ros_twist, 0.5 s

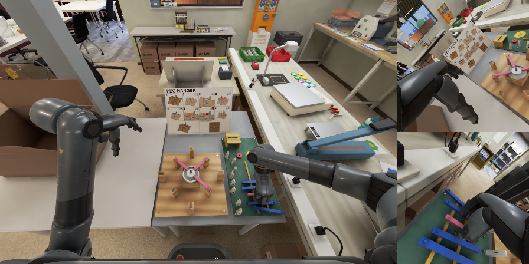R 374 -295 35, -1 0 -100, -100 0 1, 33, tips 17 22 124, 26 72 125, 6 72 125, -13 40 66. L 459 254 342, -1 1 -100, -94 34 1, 96, tips 17 13 122, 29 -106 123, 6 -107 125, -18 -107 121. Base. Head 0 49. Camera 128 0 759, 66 0 -75, 0 -100 0

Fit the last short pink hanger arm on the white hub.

right_twist: {linear: {x: 0.001, y: 0.000, z: 0.002}, angular: {x: 0.00, y: 0.00, z: 0.00}}
right_gripper: {position: 0.020}
right_thumb: {thumb_x: 0.000, thumb_y: 0.016, thumb_z: 0.000}
right_index: {index_x: -0.001, index_y: -0.013, index_z: 0.000}
right_middle: {middle_x: 0.000, middle_y: -0.015, middle_z: 0.000}
right_ring: {ring_x: 0.000, ring_y: 0.000, ring_z: 0.000}
left_twist: {linear: {x: 0.000, y: 0.000, z: 0.000}, angular: {x: 0.00, y: 0.00, z: 0.00}}
left_gripper: {position: 0.096}
left_thumb: {thumb_x: 0.000, thumb_y: 0.000, thumb_z: 0.000}
left_index: {index_x: 0.000, index_y: 0.000, index_z: 0.000}
left_middle: {middle_x: 0.000, middle_y: 0.000, middle_z: 0.000}
left_ring: {ring_x: 0.000, ring_y: 0.000, ring_z: 0.000}
cmd_vel: {linear: {x: 0.000, y: 0.000}, angular: {z: 0.000}}
head: {pan: 0.00, tilt: 0.00}
